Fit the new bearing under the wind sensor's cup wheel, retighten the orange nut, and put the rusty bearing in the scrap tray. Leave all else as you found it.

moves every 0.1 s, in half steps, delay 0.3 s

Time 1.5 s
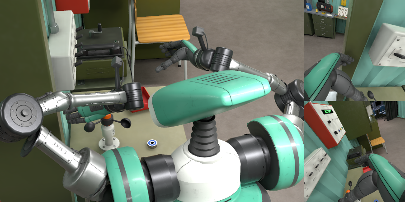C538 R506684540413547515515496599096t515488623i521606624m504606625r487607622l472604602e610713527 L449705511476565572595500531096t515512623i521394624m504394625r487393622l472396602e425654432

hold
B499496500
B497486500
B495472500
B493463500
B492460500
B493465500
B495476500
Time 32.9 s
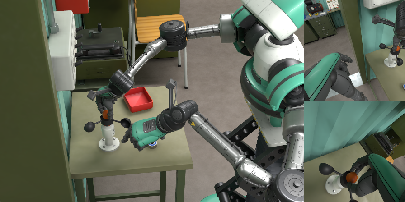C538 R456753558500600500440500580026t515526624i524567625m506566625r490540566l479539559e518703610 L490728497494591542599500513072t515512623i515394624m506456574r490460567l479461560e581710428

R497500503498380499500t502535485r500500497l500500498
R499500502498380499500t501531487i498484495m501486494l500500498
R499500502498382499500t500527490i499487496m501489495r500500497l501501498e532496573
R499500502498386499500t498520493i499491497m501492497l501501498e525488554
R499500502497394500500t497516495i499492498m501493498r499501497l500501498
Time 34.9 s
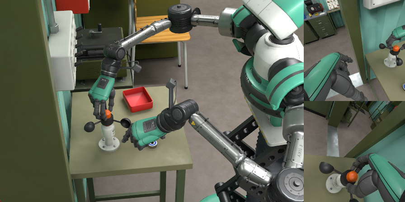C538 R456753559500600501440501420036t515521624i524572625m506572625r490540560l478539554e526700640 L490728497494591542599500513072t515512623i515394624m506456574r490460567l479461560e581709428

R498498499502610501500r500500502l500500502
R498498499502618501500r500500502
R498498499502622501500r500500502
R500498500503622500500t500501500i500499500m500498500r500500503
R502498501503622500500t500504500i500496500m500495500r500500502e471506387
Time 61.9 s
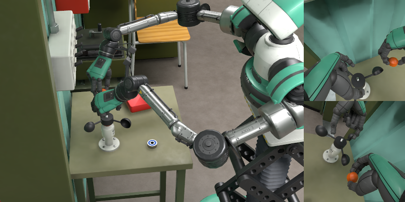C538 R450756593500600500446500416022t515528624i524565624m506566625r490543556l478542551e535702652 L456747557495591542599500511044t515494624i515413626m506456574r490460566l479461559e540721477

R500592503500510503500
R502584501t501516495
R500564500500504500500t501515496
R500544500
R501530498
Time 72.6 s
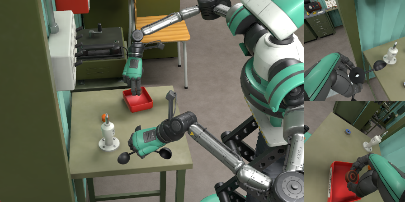C538 R482776623500600500485500401028t515525624i524569625m507568624r490543556l478542550e559704670 L490740500494591542599500512026t514480624i515425625m506454562r490457555l478458550e582713428

R501532498 Lt502480496i502519496
R502522501500502500500 Lt503475494i503524494
R500516500t504532488i498483495 Lt503471492i504528492
R500510500 Lt503472492i504527493
Lt502481496i502519496m500500499r500500499
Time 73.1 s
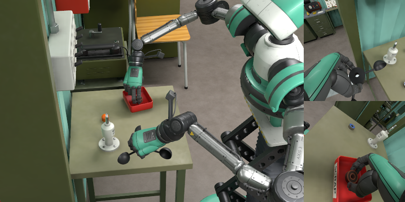C538 R482787623500600500485500401028t515525624i524569625m507568624r490543556l478542550e557708668 L490740500495591542599500512026t514480624i515425625m506454563r490457556l478458551e582713428

Lt502484497i501516497
Lt501485497i501515497
Lt501486497m500500501
R502510501t502518495i498491497m499492497 Li502514497
R502506501t500502500i500499500m500499500 Li502514498
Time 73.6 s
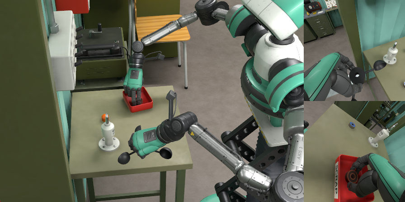C538 R482788623500600500484500401028t515525624i524569625m507568624r490543556l478542550e557708668 L490740500494590542599500512025t515480624i515425625m506454562r490457555l478458550e582713428

R503504500t500499500i500501500m500501500
R502502501t500499500i500501500m500501500 Lt502481496i502519496r500500501
R502496501t500499500i500502500m500502500
R502482501t500498500i500502500m500502500e500486503 Lt501484497i501516497
R501462498t500493500i500506500m500506500r500499502l500499501
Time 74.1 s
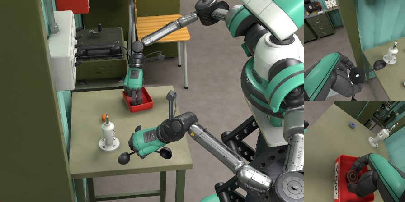C538 R482788622500600500484500401032t515523624i524571625m506570625r490543556l478542550e557708668 L490740500494590542599500512026t515480624i515425625m506454563r490457555l478458550e582713428

R501442498500502503500t500489500i500511500m500511500r500498504l500499503 Lt501485497i502515497
R505444491502504510500i500508500m500509500r500497505l501498506
R508456475501508517500t500495500r500499506l500499504
R514476457499510523500i499500500l500500502
R519490442496516529500r500500504l500500502
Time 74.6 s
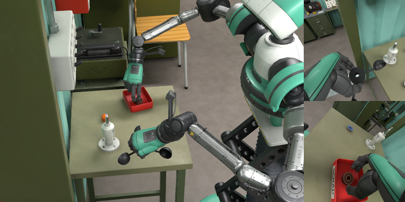C538 R483779622497600501483500401052t514513624i524581625m506580625r490541559l478540554e559703670 L490740500495591542599500512026t515480624i515425625m506454563r490457556l478458551e582712428

R521498433493520529500r500500502
R522500429491522529500t501501500r500500502
R520500432486522525500l501500502
R517500441486520519500
R514500448485518514500
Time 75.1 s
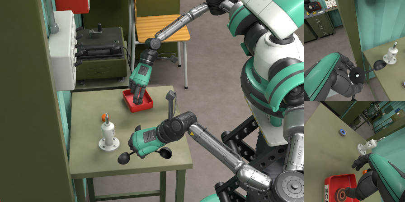C538 R486776608475597500470492405054t515512624i523581625m506581625r490541565l478540557e568699674 L490740500495590542599500512026t515480624i515425625m506454563r490457556l478458551e582712428

R512500450486518509500l500499501
R514500448485518505500
R512500447483518504500
R513500445483520501500
R514498432483524495500e492552488
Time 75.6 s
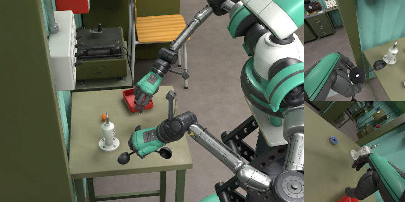C538 R489776594463593493457476413054t515512624i523581625m506581625r490541566l479539560e568701674 L490740500494591542599500512026t515480624i515425625m506454563r490457556l478458551e582712428

R515496423482528490500
R515496420485530484500
R513496421490528481500
R513498421497526476500
R514500424501522474500
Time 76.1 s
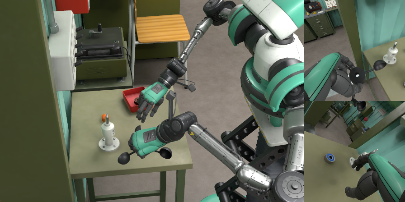C538 R493776576467593487438468428054t515512624i523581625m506581625r490541566l478539560e565714670 L490740500494591542599500512026t515480624i515425625m506454563r490457556l478458551e582713428

R511502435504516477500
R511508451506512481500
R506510468505508486500
R505510483504504490500
hold
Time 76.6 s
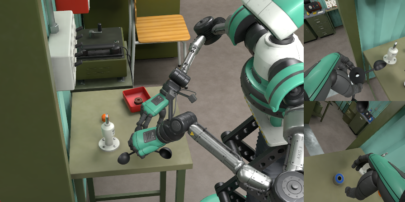C538 R497777559484598492422482440054t515512624i523581625m506581625r490541566l478539560e555729657 L490740500494591542599500512026t515480624i515425625m506454563r490457556l478458551e582713428

R501502498
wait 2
R500512500504500495500t500502500i500499500
R500524500506500490500t500507500i500497500m500498500r500500499l501500499
R500532500508500485500t500501500i500499500r500499500l501500500
R498532499508500485500t500506500i500497500m500497500
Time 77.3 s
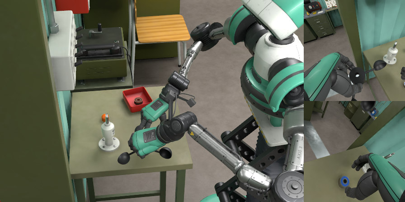C538 R497778557488599494420487442054t515512624i523581625m506581625r490541566l478539560e553731654 L490740500494591542599500512026t515480624i515425625m506454563r490457556l478458551e582713428

R499530502506500490500t500498500i500501500m500500501r500500501
R500526500504500493500t500501500i500498500m500498500
R500522500t500506500i500493500m500493500
R500520500t500511500i500488500m500488500
R500512500t500510500i500489500m500489500
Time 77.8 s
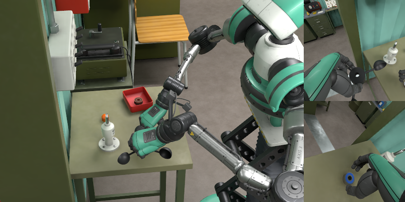C538 R497785557498600499419498441046t515518624i523578625m506579625r490540566l479539560e551733651 L490740500494591542599500512026t515480624i515425625m506454563r490457556l478458551e582713428

Rt500509498i500496499m500496499r500500499l500500499
Rt502524493i499491497m499492496r500500497l500500498
Rt504538485i498484495m499485493l500500497
Rt504537484i498482495m499482493r500500497
Rt505538483i497479493m500480492r500500497l501501497
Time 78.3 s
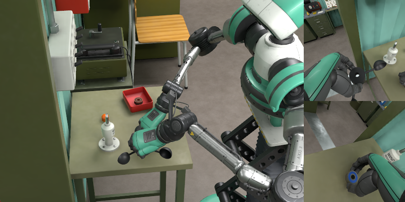C538 R497789557500600500419500441031t515523625i524569625m506570626r490540566l479539559e551734650 L490740500494591542599500512026t515480624i515425625m506454563r490457556l478458551e582713428

Rr500500497
Ri497478493r500500497l501501498
Rr500500497l500500498
R500490500t504535485i497480494m500481493l500500498
R500474500499500504500t504533486i497481494m499482493r500501497l500500498
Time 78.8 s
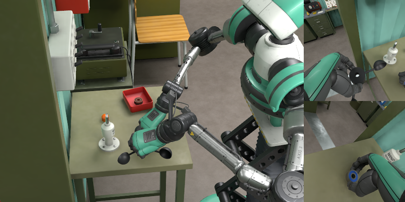C538 R497789557500600500419500441028t515527624i524570625m506570625r490540561l479540555e551734650 L490740500494591542599500512026t515480624i515425625m506454563r490457556l478458551e582713428

R500452500496500507500t504532488i497482495m499483494l500501498e497482513
R497438500494500510500t504530488i497483495e497476519
R490430502492500515500t503529489m500484494r499501499l500501499
R480432501492498515500t503528490i497484496m500485495l500501499
R466434502494500513500r499502499
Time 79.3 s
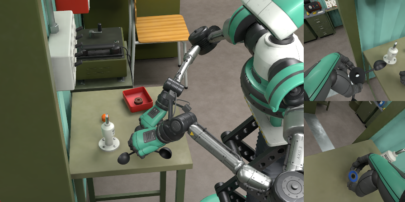C538 R497785557497600499419497441028t515527624i525569625m505570625r490541557l479540552e551733651 L490740500495590542599500512026t515480624i515425625m506454563r490457556l478458551e582713428

R453436502496500510500
R441438501499500507500t503527491m501486495
R429440502t503526491i498485496
R416440501501500498500
R405438502504500493500
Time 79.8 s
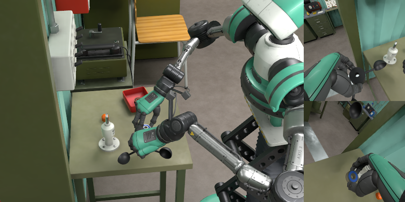C538 R491768557486599494420485442028t515526624i524569625m505570625r490543556l478542551e549728654 L490740500494591542599500512026t515480624i515425625m506454563r490457556l478458551e582713428

R404440501506500487500
R411446502507500483500t503529489i498485495
R428458500507500483500
R445472499506500487500
R463490500t503531488i497483495m499484494
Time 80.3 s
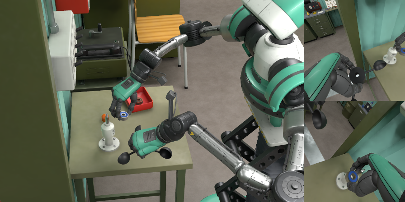C538 R470753558490599496420489441029t515526624i524569625m507570625r490543556l478542551e538723646 L490740500494591542599500512026t515480624i515425625m506454563r490457556l478458551e582713428

R480506501501500498500t504532488
R492512501t504533487
R497508500
Rt504532488
R502500501
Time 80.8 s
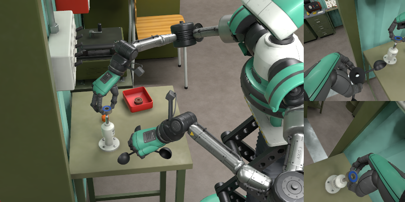C538 R457748558500600500419500441028t515526624i524569625m506570625r490543556l478542551e529719636 L490740500494591542599500512026t515480624i515425625m506454563r490457556l478458551e582713428

Rt503531489
hold
Rt503530489m500485494
R500502500
R500508500500502500500e499496502
R500514500
R499514502
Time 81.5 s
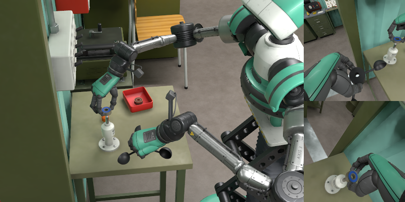C538 R457749558500600500419500441028t515526624i524569625m506570625r490543556l478542551e530719636 L490740500495591542599500512026t515480624i515425625m506454563r490457556l478458551e582713428

R500514500
R500514500
R501512498
R500512500
R500510500
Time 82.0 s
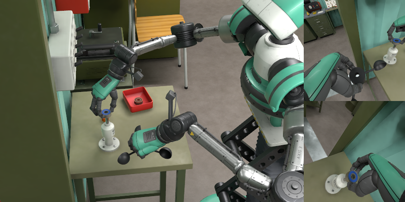C538 R456752558500600500419500442028t515526624i524569625m506570625r490543556l478542551e530719636 L490740500494591542599500512026t515480624i515425625m506454563r490457556l478458551e582713428

R500512500
R500516500
R500520500
R499524502500500497500
R500520500
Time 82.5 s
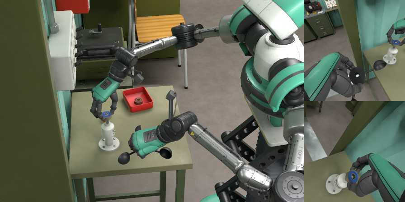C538 R457755558499600500419499441028t515526624i524569625m506569625r490543556l478542551e530720636 L491739500494591542599500512026t515480624i515425625m506454563r490457556l478458551e582713428

R500516500
hold
hold
hold
R500510500
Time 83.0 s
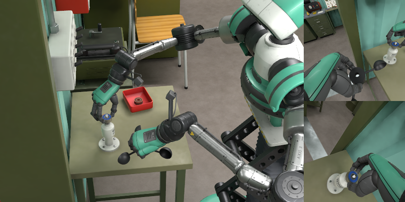C538 R457758558500600500419500441028t515526624i524568625m506569625r490543556l478542551e531721636 L490740500494591542599500512026t515480624i515425625m506454563r490457556l478458551e582713428

R500516500
R500518500
R500518500
R500518500
R500520500
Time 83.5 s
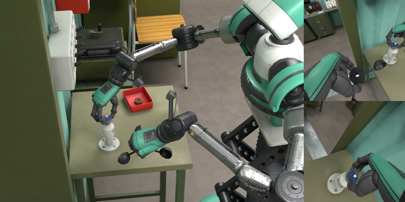C538 R457760558500600500419500441028t515526624i524568625m506569625r490543556l478542551e531722636 L490740500494591542599500512026t515480624i515425625m506454563r490457556l478458551e582713428

R500518500
R500514500t504531489m500486496
R500514500
hold
hold
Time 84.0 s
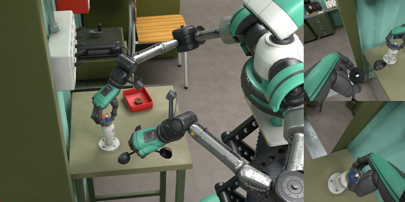C538 R456762558500600500419500441028t515526624i524568625m506569625r490543556l478542551e532723636 L491740500494591542599500512026t515480624i515425625m506454563r490457556l478458551e582713428

R500508500
R500500500t505530489i497485495m500487495
R500496500
R500494500
hold
Rt503532488i498483495m500486495
hold
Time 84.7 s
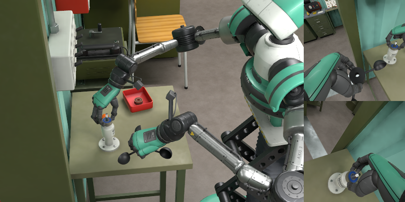C538 R456761558500600500419500441028t516525624i523569625m506569625r490543556l478542551e531723636 L490740500495591542599500512026t515480624i515425625m506454563r490457556l478458551e582713428

hold
R500498500t501517496i499491498m500493498
R500500500t500499500i500499500m500499500
Ri500501500m500501500
R500498500t500499500i500502500m500502500 L500500503
R500482500t500499500i500502500m500502500 L494500513
R500464500t500500499 L483500528
R502448501500498503500t500493499i500506500m500506500r500499502l500499501 L471500549
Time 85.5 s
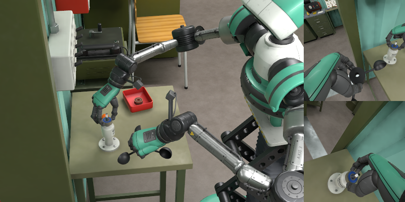C538 R456761558500600500419500441032t516523625i523570625m506570625r490543556l478542551e531723636 L490740500494591542599500512026t515480624i515425625m506454563r490457556l478458551e582713428

R502448507499498507500t499493500i500506500r500498504l500499503 L459502565
R498466520498496511500i500504500r500499503l501498506 L451502580
R495494533495494514500t499500500i501500500m501500500r500499506 L448502587
R495522549496488520500l500500502 L446502591499500502500t502481496i502519496e418514569
R494538561499482526500t499500500i500501500m501500500r500499505l500500502 L445502593t502477495i503522495
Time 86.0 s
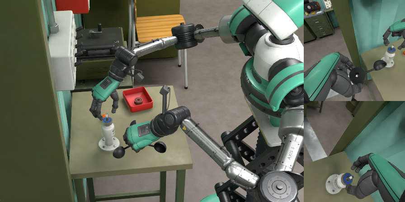C538 R457752559498600500419498441043t516518624i523576625m506576625r490542558l478541552e531720637 L485740508495590542599500512026t515480624i515425625m506454563r490457556l478458551e573717434

R491552574503476527500i500501500m500501500r500500502l501499502e549500562 L446502591t502474493i503525493
R488558580504470522500r500500502l501499503 L446502591t502471492i503528492
R486564589508466512500 L445502590t503469490i503531490
R485566590510466501500 L446502589
R481560582509472492500 L451504580t503471491i505529492
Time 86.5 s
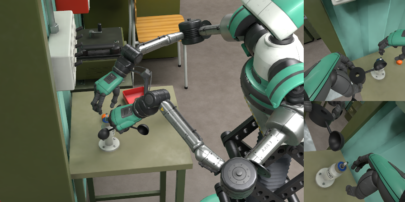C538 R454757571480598497429484431046t515516624i524577625m507577625r490540565l478539558e540721649 L471741531495591542599500512025t515480624i516425625m506454563r490457556l478458551e553721452

R483554568508478485500 L459506565t503473492i505527493
R489542543505484486500 L469514547t502476493i504525494e479490548
R494530524503490487500 L479522530t501478494i502523494
R499516510 L490526515t501480495i502521495
L498522506t501483496i502517496r500500499
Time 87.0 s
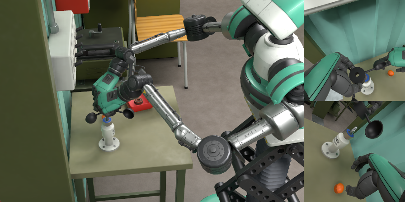C538 R450773592480598499449488415046t515516624i524577625m506577625r490540566l479539559e543721653 L459742552496591542599499512024t515479624i515425625m506454563r490457556l478458551e541720472

L500512503t501490498i502511498
R500498500500500500500 Lt500492499i501509499
L501500498t501489498i502512498
L501500498t501484497i502516497
Lt502478495i503521495
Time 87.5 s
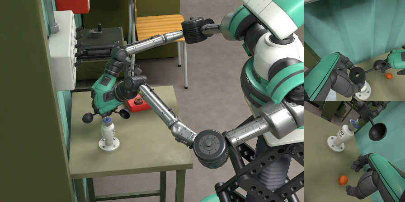C538 R450777595486599499452493413046t515516624i524577625m506577625r490540566l479539559e542721651 L456747557495591542599500512026t515480624i515425625m506454563r490457556l478458551e540721477

Lt502473493i502526493
R501500498t500501500 L500500500t503469490i503531490
R500512500500500494500t501506500i500497500m500497500 L500506500t503466489i504534489
R502526501501500487500t500502500i500499500m500499500 L501512498497500500500t503474492i505527493m500500499
R499534502502500483500t500506499i500496499m500496499r500500499 L501518498t501482496i503518497r500499499l500499499
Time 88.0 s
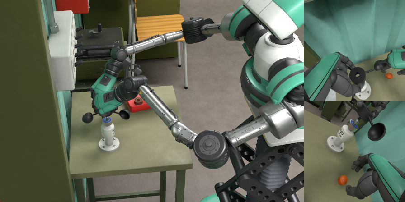C538 R449777596486599499452493413046t515516624i524577625m506577625r490540566l479539559e542722651 L456747556495590542599500512025t515479624i514425625m506454563r490457556l478458550e540721477

R499534502502500483500t500498500i500501500m500501500r501500500 L500520500t501488497i503512498
R499530502501500487500i500501500m500501500r500500501 L500522500t500489498i501512498
R500528500501500493500t500501500i500498500m500498500r500500501 L500522500t500490498l500501501
R500524500501500496500t500508500i500492500m500491500 L501520498t501488498i501513498r500500501
R502520501t500503500i500499500m500499500 L501518498t502486497i502514497m500500501
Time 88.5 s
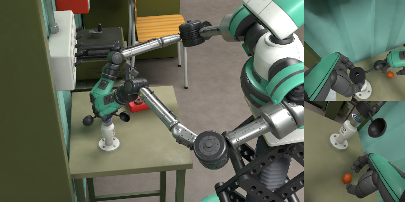C538 R450784596498600500451498413040t515520624i524575625m506575625r490540566l479539559e538724645 L456751556495591541599500512025t515479624i515424626m506454562r490456555l478457550e541723477

R500512500t501516497i499493499m500493498r500500498l500501498 L501516498t502485497i502515497
Rt500502500i500497500m500496500r500500499l500501500 L500516500t501485497l501500500
Rt500502501l500500501 L500514500t501480495i502519496
Rt500506499i500497500m500497500l500500501 L500510500t502476494i503523495
Rt502524492i499490497m499492496r500500498l500500498 L500506500t503472492i503526493
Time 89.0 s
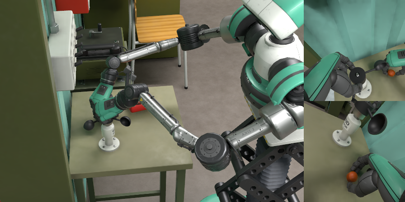C538 R450789596500600500451500413025t516529623i523569625m506569624r490540565l479539558e537725642 L456756556495591541599500512025t515480624i515425625m506454563r490456556l477458551e542725477

Rt504537483i498483494m499485492r500500497l501500497 Lt503470491i503529491
Rt504534484m499484493r500500497l501501497 Lt503467490i503531490
Rt504535483i497480493m500481492r500500497l501501498
Rr500500497l500500498 Lt503469490i504529491
R500490500t503532485i497481494m500482493l500500498 Lt501484497i502515497
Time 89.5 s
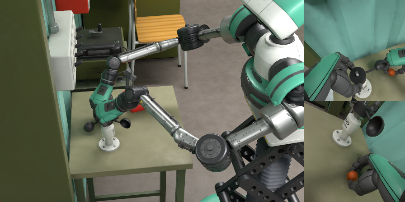C538 R450789596500600500451500413021t516531623i524567625m506567624r490540563l479539557e537725643 L456758556495591541599500512024t515480624i515426625m506454563r490456556l478458551e542725477

R500476500t503530488i497483495m499484494r500500497l500500498 L500500500t500501500i499500500
R499452502500498500500t502527489i497484495m499485494l500501498 Li499499500
R500428500t502524491i497486496m500487495r500501497l500501498 Lt500501500i500499500
R498408499500496500500t501521493i498488497m500489496l500501498 L502492501t500501500i501498500
R500402497500496500500t501520493m500490496l500501498e493462517 L502476501t500502500i500498500
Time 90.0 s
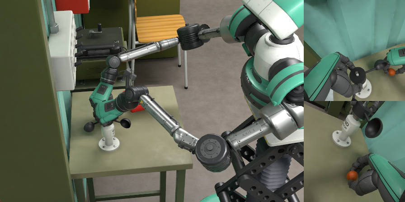C538 R450787596500600500451500413021t516531623i524567625m506567625r490540560l479540554e537724643 L456758556495591541599500512026t515481624i515425625m506454563r490456556l478458551e542725477

R501408493500494500500t501519493i499489497r499501499e491462513 L500456500t500509500i500492500m500501504r500502503l500501503
R502416489t501519494i499490497m500491497 L500440497t500511500i500489500m500501506r500501503
R503426481500496500500r500502499 L505440488i500492500m500500506r500501505l501502506
R504436477500496500500t501520493i498489497m500490496 L514452478m500500506r500501503l500501503e501482472
R507446471498494499500 L524466457m500501505r500503504e513490452
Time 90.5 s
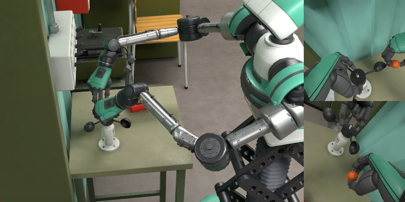C538 R450766595500600500454500411021t516530624i524567625m506567625r490541556l478542551e536717648 L456754556495591541599500512033t515485624i515421625m506455564r490457557l478459551e541724477

R508452464 L536474435m500501504r500502503l500500502e524498433
R509460457500496500500t501522492m500489496 L546478421501502498500r500501503e537504421
R508470451t501523492i498488497 L551480412r500500502e547502416
R509478447500496500500 L552476407r500500502l501500502e553496416
R510488443500496500500 L555478407e557492417
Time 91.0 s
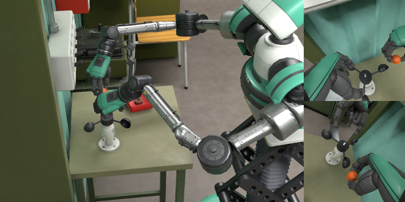C538 R451750588500600500458500409022t516530624i524567625m506567625r490543556l478542551e533712646 L462742546494591541599501513045t515494624i515413626m506456573r490460563l478460557e545721464

R514496430500496500500t501522492 L555476407
R516498413500496500500 L553476406
R514498414500488500500t501520493i498489497m500490497 L552476407501502498500
R511500435500478500500 L552478407
R506502463500470500500 L548478415
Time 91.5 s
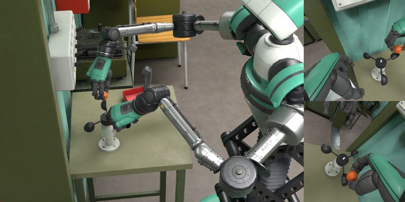C538 R453746575500600500461500408021t515530624i524567625m506567625r490543556l478542551e530711642 L474737526494591541599501512045t515494624i515413626m506456574r490460566l479460559e556720448

R506504478500464500500t501519493i499490497 L542482428
R503506484497464500500t501519494 L532486446
R502510489497466500500t500518494m501491496 L523490462
R501512493500472500500 L514494478
R501510496500478500500 L506496490
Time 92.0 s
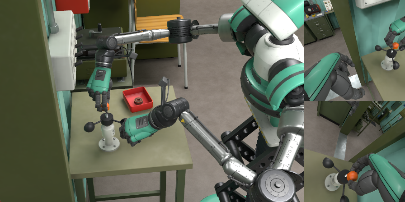C538 R456746560500600500483500401022t515530624i524567625m505567625r490543556l478542551e524712630 L487731503495591542599501511045t515494624i515413626m506456574r490460566l479460559e577713431

R501506498500484500500
R500504500500490500500t502520493i498490497m499490496
R500502500
hold
Rt502522492i498489497m500489496
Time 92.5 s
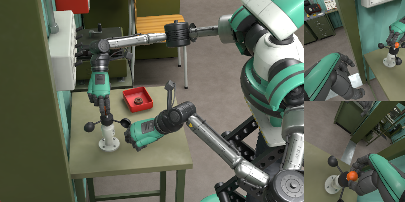C538 R456749559500600500502500400022t515530624i524567625m507567625r490543556l478542551e523712625 L489730499495591542599500511045t515494624i515413626m506456574r490460566l479460559e580711429

Rt502523492i498488497
Rm500488496
hold
R502504501t502522492m500489496
R502510501t502521493i499489497
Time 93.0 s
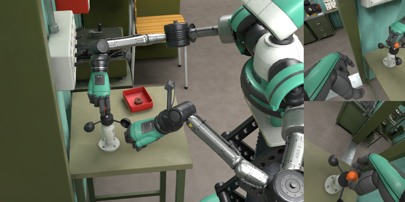C538 R456749559500600500504500400022t515530624i523567625m506567625r490543556l478542551e522712625 L489730499495591542599500511045t515494624i515413626m506456574r490460566l479460559e580711429

R502512501t502520493i499490497m500490496
R500512500t501519493
R500510500t501518494m500491496
R500510500e499496502
R500508500
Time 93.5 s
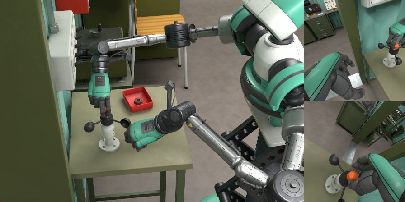C538 R456751559500600500504500400022t515530624i524567625m506567625r490543556l478542551e523713625 L489730499495591542599500511045t515494624i515413626m506456574r490460566l479460559e580711429

R500506500502502501500t502521493m500490497
R500506500500518500500t502522492i498489497m500490496
R500506500501540498500t502523492m500489496
R501506498501570498500
R503508500503594500500
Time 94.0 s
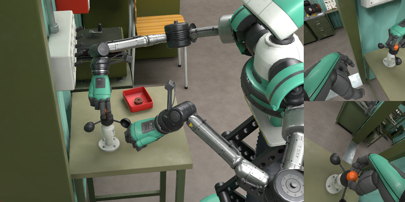C538 R456753559500600500503500400021t515530624i524566625m506566625r490543556l478542551e523713626 L489730499495591542599500511045t515494624i515413626m506456574r490460566l479460559e580711429

R503506500502608501500
R503506500502610501500
R503506497500610500500
R503506497500610500500
R503504497502610501500
